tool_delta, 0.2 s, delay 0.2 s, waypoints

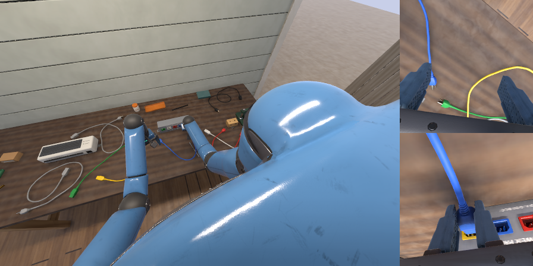R -94 842 610, -11 90 41, -96 0 -28, 25. L -275 660 347, 0 100 0, -76 0 -65, 94. Camera 886, 0 83 56, 100 0 0

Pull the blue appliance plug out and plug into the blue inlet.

R512531493500501500476 L504501499500500500500
